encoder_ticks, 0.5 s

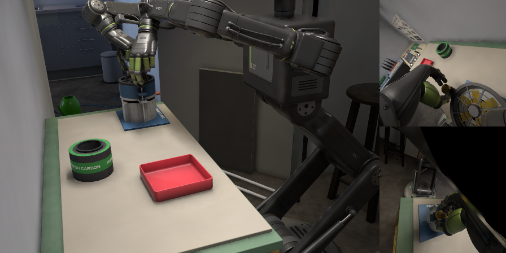R joints 104 35 -94 60 134 -115 -109, 480 -230 169, -1 0 -100, -82 57 1, 30, tips 16 25 124, 23 70 126, 7 69 125, -10 39 60, -22 40 55. L joints 112 -12 -96 66 87 -115 131, 475 -70 171, 0 -1 -100, -50 -87 1, 28, tips 17 -25 124, 25 -68 125, 6 -68 124, -9 -40 58, -22 -40 53. Torso joints 334. Base. Camera 672 1103 486, -26 -89 -38, -95 30 -4
3234,2441,974,2732,3570,738,811,30,16,25,124,23,70,126,7,69,125,-10,39,60,-22,40,55,3320,1907,960,2798,3037,734,3544,28,17,-25,124,25,-68,125,6,-68,124,-9,-40,58,-22,-40,53,334,0,0,2048

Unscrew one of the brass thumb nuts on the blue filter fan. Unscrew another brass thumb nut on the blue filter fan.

3253,2548,962,2850,3601,927,1077,31,15,24,125,23,70,126,6,69,125,-10,40,65,-21,39,60,3337,2009,971,2992,2964,873,3352,30,15,-24,125,24,-70,125,6,-69,125,-9,-40,64,-20,-38,57,333,0,0,2048
